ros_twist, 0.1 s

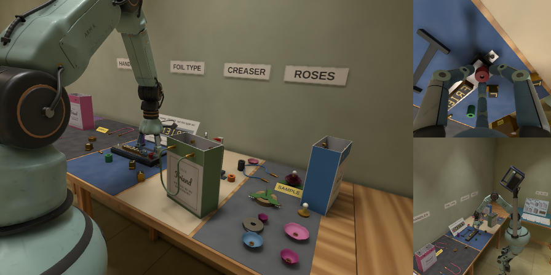R 448 186 48, 0 0 -100, -97 -23 0, 32, tips 0 -24 146, 21 12 146, -21 12 146. Base. Camera -151 -429 396, 82 49 -31, 53 -85 5

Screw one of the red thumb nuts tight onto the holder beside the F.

twist: {linear: {x: 0.000, y: 0.000, z: 0.000}, angular: {x: 0.00, y: 0.00, z: -0.36}}
gripper: {position: 0.024}
thumb: {thumb_x: 0.000, thumb_y: 0.000, thumb_z: 0.000}
index: {index_x: 0.000, index_y: 0.000, index_z: 0.000}
middle: {middle_x: 0.000, middle_y: 0.000, middle_z: 0.000}
cmd_vel: {linear: {x: 0.000, y: 0.000}, angular: {z: 0.00}}
